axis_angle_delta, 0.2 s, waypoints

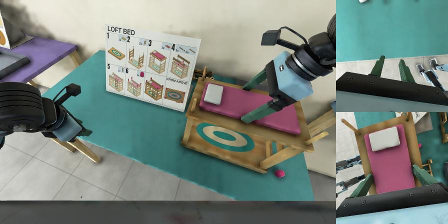R 445 -216 229, 12 35 -93, 94 -34 -1, 109. L 429 281 116, 34 3 -94, -61 -75 -24, 40. Base. Head 0 53. Camera 201 0 505, 60 0 -80, 0 -100 0

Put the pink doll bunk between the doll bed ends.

right position: 0.0 0.0 -0.1; gripper: 11.0
left position: 0.0 0.0 0.0
base: 0.0 0.0 0.0
head: 0.1 0.0
